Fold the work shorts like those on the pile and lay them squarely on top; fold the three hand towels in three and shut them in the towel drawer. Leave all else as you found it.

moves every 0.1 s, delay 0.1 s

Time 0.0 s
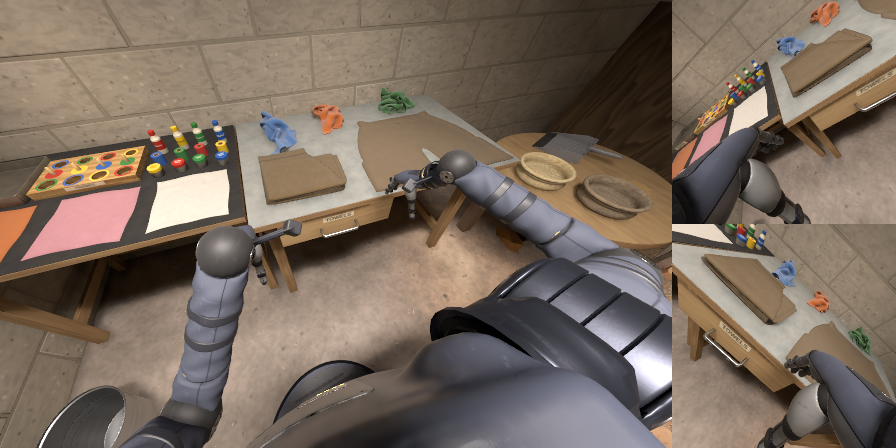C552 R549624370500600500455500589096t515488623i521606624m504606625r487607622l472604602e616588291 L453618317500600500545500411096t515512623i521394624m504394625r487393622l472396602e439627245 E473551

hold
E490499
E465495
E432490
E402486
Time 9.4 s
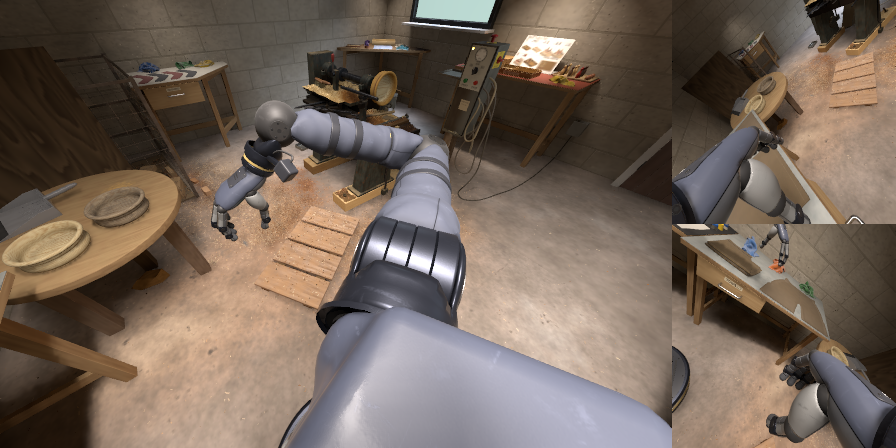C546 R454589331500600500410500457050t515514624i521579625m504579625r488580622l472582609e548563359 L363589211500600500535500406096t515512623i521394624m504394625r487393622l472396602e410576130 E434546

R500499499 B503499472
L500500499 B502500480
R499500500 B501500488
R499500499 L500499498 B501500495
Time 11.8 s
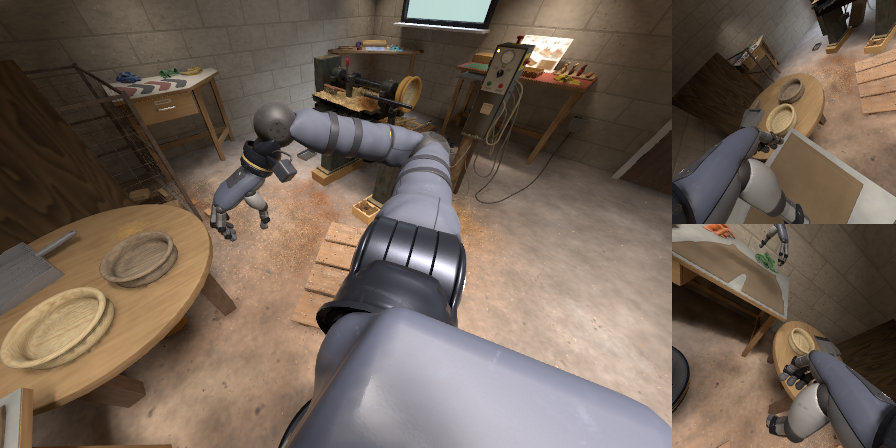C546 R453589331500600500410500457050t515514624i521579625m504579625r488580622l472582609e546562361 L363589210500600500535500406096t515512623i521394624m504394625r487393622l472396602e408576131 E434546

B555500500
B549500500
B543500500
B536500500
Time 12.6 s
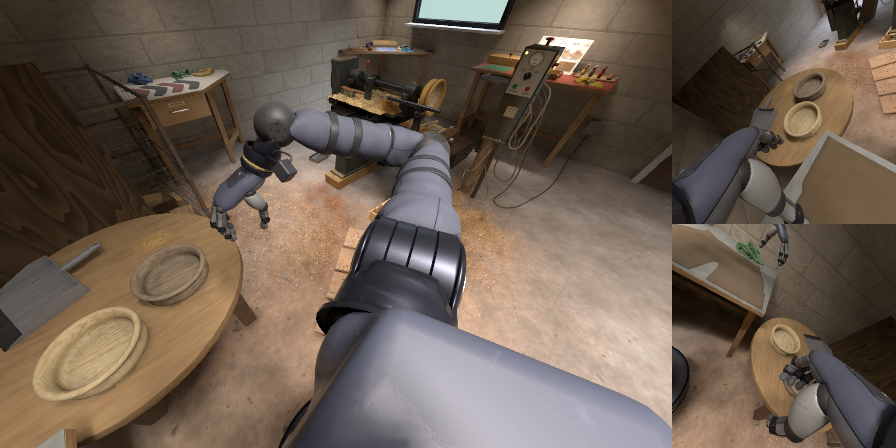C546 R454589331500600500410500457050t515514624i521579625m504579625r488580622l472582609e549562359 L363589210500600500535500406096t515512623i521394624m504394625r487393622l472396602e411576130 E434546

B502500503
B502500511
B505500521
R498500500 B507501530
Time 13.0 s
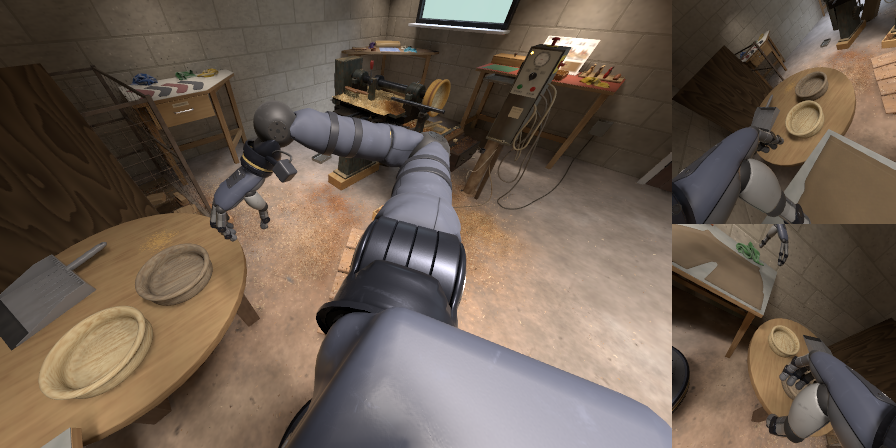C546 R453589331500600500410500457050t515514624i521579625m504579625r488580622l472582609e548562360 L363589210500600500535500406096t515512623i521394624m504394625r487393622l472396602e410576130 E434546

L498501499 B509501539
B510501547
B512501554
R500500499500499500500 L501500499 B513501561
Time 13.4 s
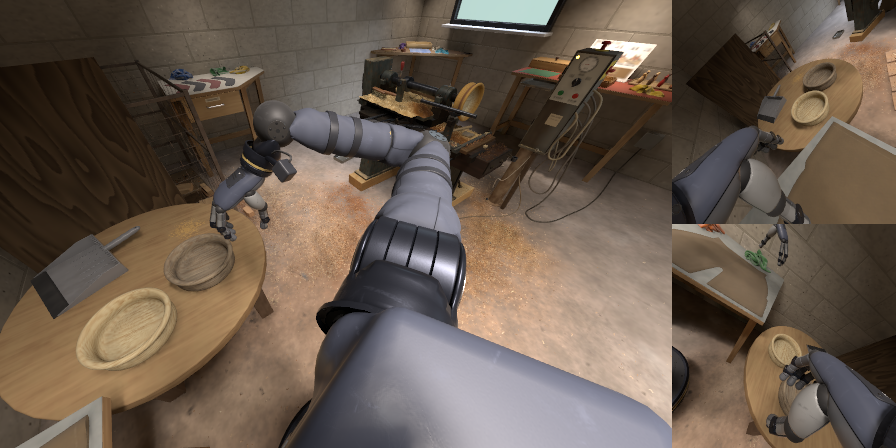C546 R453589331500600500410500457050t515514624i521579625m504579625r488580622l472582609e549561360 L363589210500600500535500406096t515512623i521394624m504394625r487393622l472396602e411576130 E434546

B514501567
L499501499 B516501572
R499499499 B517502576
B518502580
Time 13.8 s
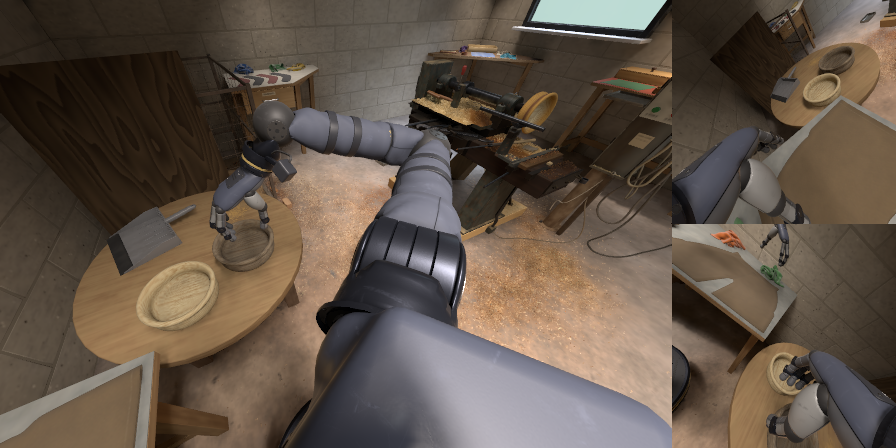C546 R453589331500600500410500456050t515514624i521579625m504579625r488580622l472582609e548561360 L363589210500600500535500406096t515512623i521394624m504394625r487393622l472396602e411576130 E434546

L500500499 B518502581
B518502581
B518502582
B518502582
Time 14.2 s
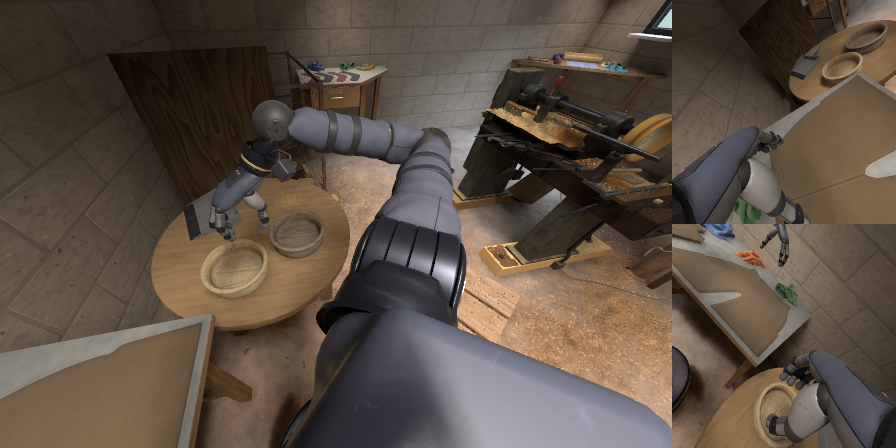C546 R453589331500600500410500456050t515514624i521579625m504579625r488580622l472582609e543560361 L363589210500600500535500406096t515512623i521394624m504394625r487393622l472396602e413576127 E434546

B518502580
B517502577
B516502573
B515502568
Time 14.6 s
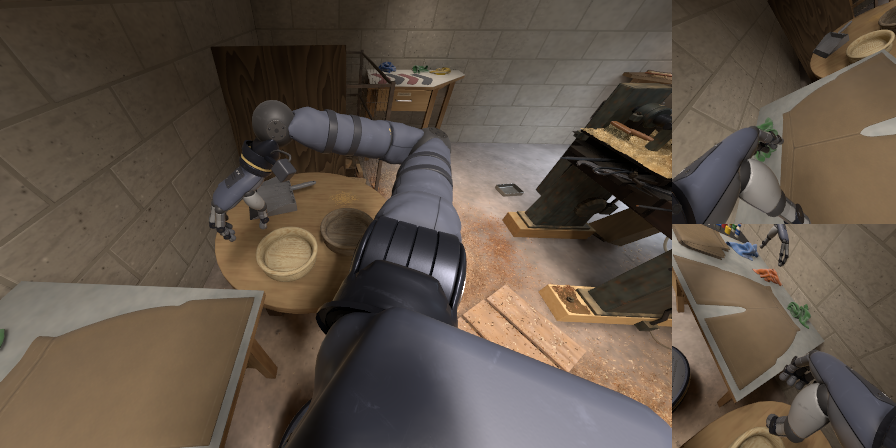C546 R453589331500600500410500456050t515514624i521579625m504579625r488580622l472582609e549560360 L363589210500600500535500406096t515512623i521394624m504394625r487393622l472396602e411576129 E434546

B514501562
B512501556
R501500500 B511501550
B509501544
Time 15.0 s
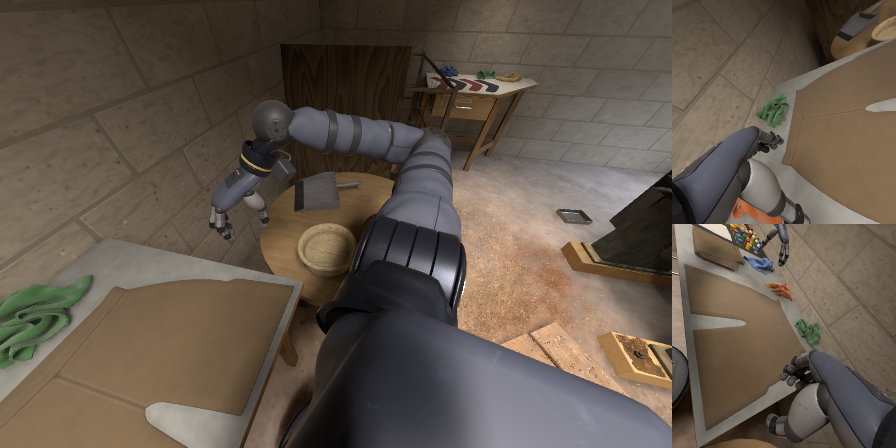C546 R453589331500600500410500456050t515514624i521579625m504579625r488580622l472582609e546560361 L363589210500600500535500406096t515512623i521394624m504394625r487393622l472396602e412576128 E434546

L500499501 B507501535
B505501526
B504501517
R502500501 L501500502 B502501508
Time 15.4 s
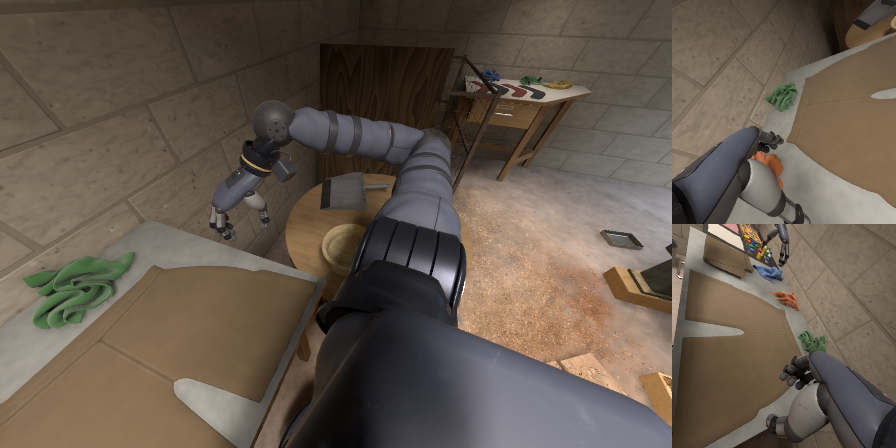C546 R453589331500600500410500456050t515514624i521579625m504579625r488580622l472582609e549560360 L363589210500600500535500406096t515512623i521394624m504394625r487393622l472396602e411576130 E434546

hold
hold
R501500500500501500500
hold
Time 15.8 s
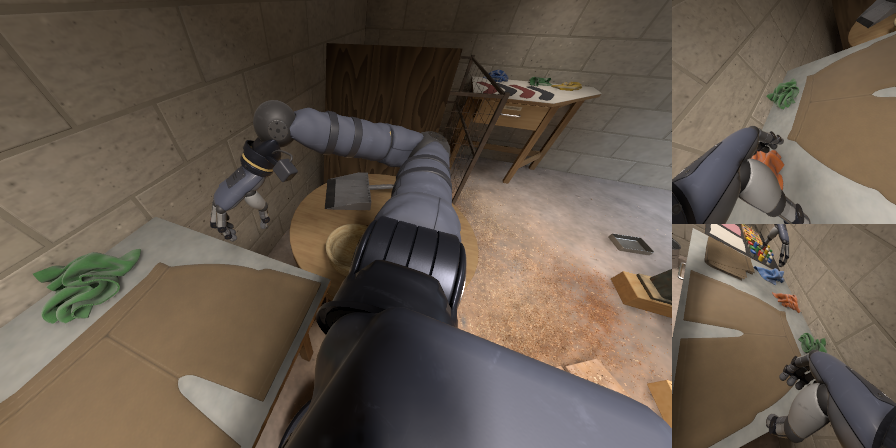C546 R453589331500600500410500456050t515514624i521579625m504579625r488580622l472582609e548562360 L363589210500600500535500406096t515512623i521394624m504394625r487393622l472396602e411576130 E434546

hold
hold
hold
B500500500 E504500
E522502
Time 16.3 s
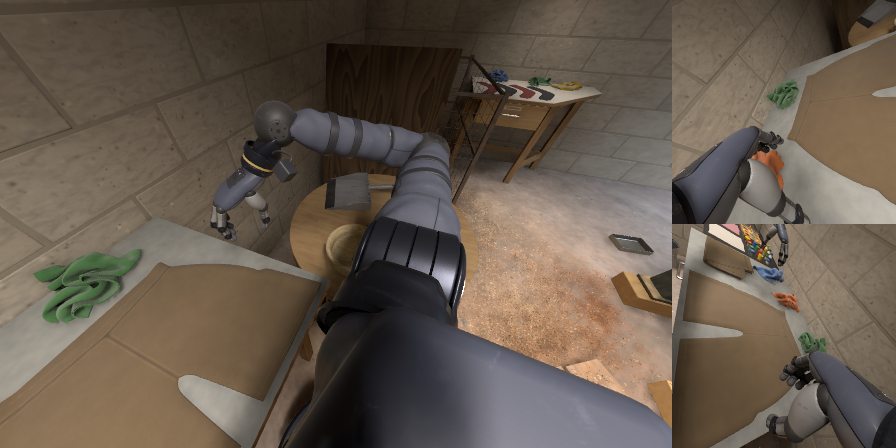C546 R453589331500600500410500457050t515514624i521579625m504579625r488580622l472582609e548562360 L363589210500600500535500406096t515512623i521394624m504394625r487393622l472396602e411576130 E434546

E552505
E586509
E616512
E636515
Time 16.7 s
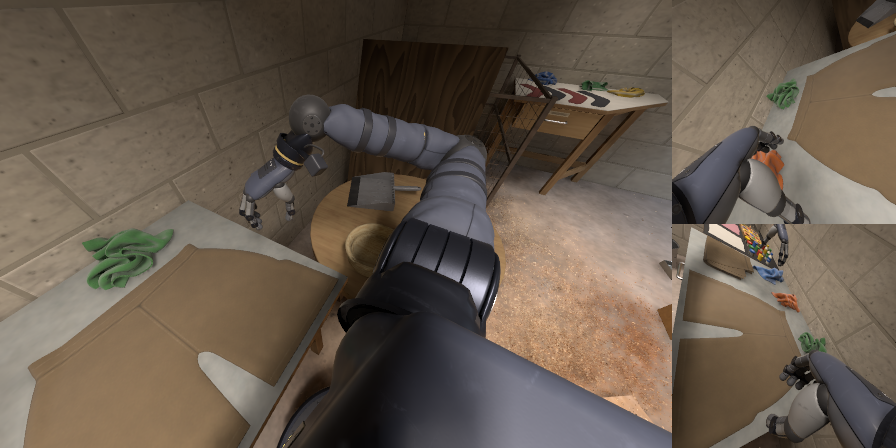C548 R478588339500600500402500479050t515514624i521579625m504579625r488580622l472582609e577562345 L362588243500600500513500401096t515512623i521394624m504394625r487393622l472396602e390575154 E448547

E646516
E644515
E629513
E603510
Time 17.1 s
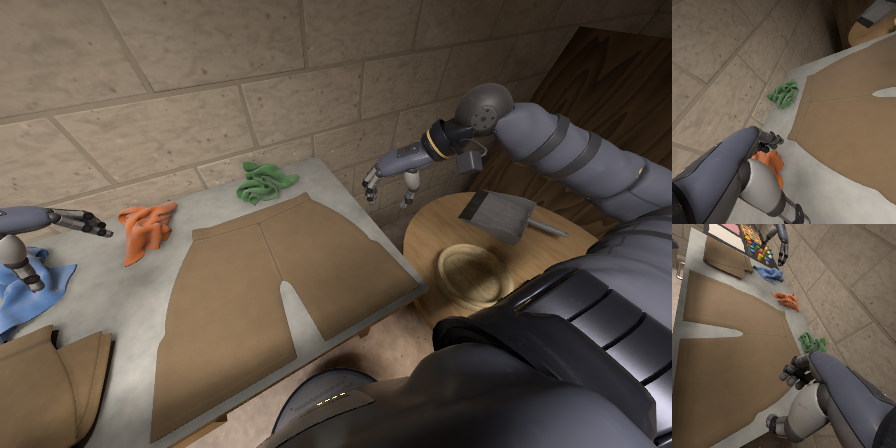C551 R537587336500600500405500532050t515514624i521579625m504579625r488580622l472582609e625561290 L388587312500600500460500408096t515512623i521394624m504394625r487393622l472396602e367574222 E478550

E568507
hold
hold
hold
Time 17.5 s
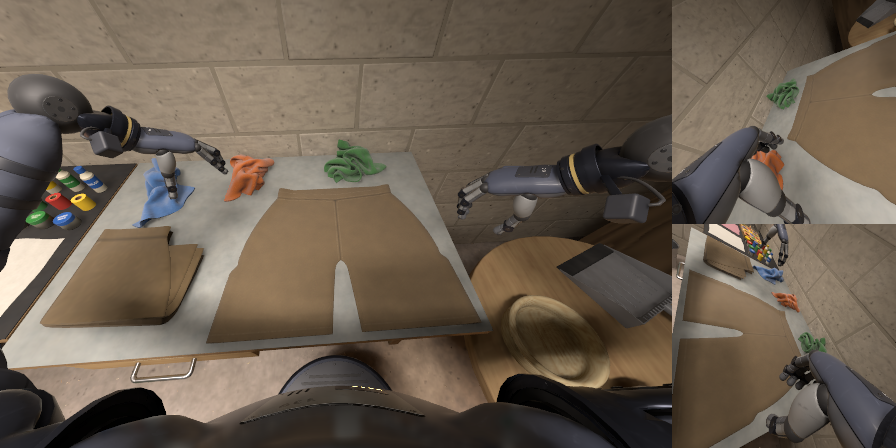C553 R573586316500600500423500564050t515514624i521579625m504579625r488580622l472582609e639560241 L425587348500600500430500429096t515512623i521394624m504394625r487393622l472396602e372574271 E499553

hold
hold
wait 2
B495500500
B483500500
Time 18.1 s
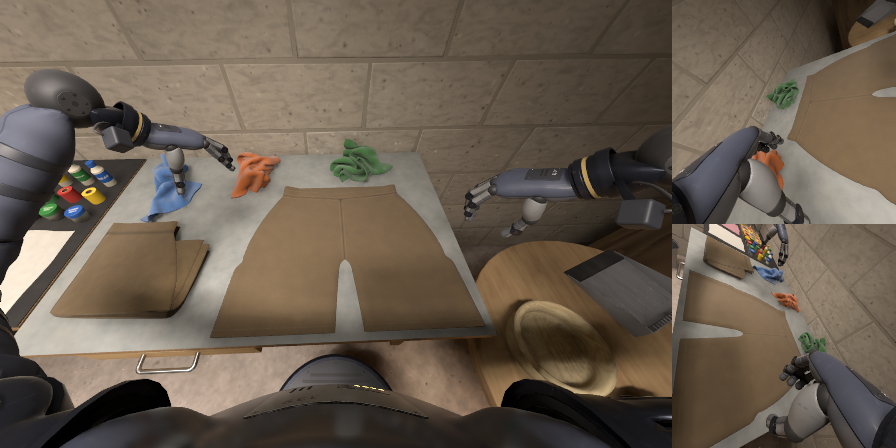C553 R574586315500600500424500565050t515514624i521579625m504579625r488580622l472582609e639560240 L427586349500600500429500430096t515512623i521394624m504394625r487393622l472396602e373573272 E500553

B471500501
B468500504
B477500505
hold
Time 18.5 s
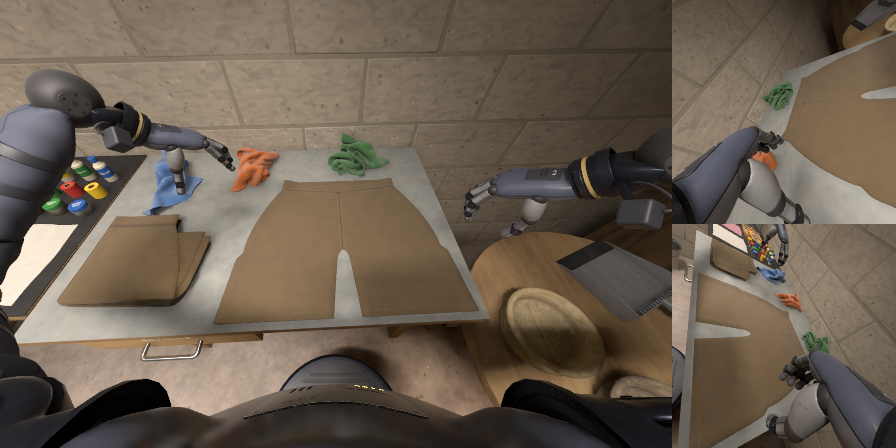C553 R574586316500600500424500565050t515514624i521579625m504579625r488580622l472582609e638560241 L427586349500600500429500430096t515512623i521394624m504394625r487393622l472396602e372574273 E500553

hold
hold
hold
hold
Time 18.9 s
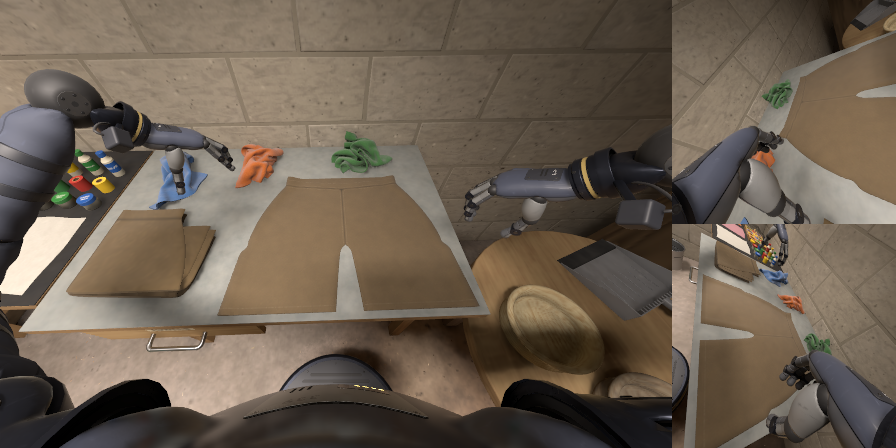C553 R574587315500600499424501565050t515514624i521579625m504579625r488580622l472582609e639560239 L427587348500600499429500430096t515512623i521394624m504394625r487393622l472396602e373573271 E500553

hold
hold
hold
hold
